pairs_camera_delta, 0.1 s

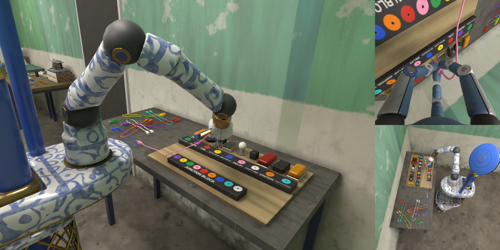R 123 55 930, 6 45 89, 7 -89 44, 7, tips 0 -9 145, 12 4 146, -12 5 146. Base. Camera 558, 1 -93 -37

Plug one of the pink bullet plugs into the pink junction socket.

grip=-7 thumb thumb_x=+0 thumb_y=+9 thumb_z=-5 index index_x=-16 index_y=-7 index_z=-9 middle middle_x=+16 middle_y=-7 middle_z=-9 | base forward=-3 left=+2 turn_left=+0.0
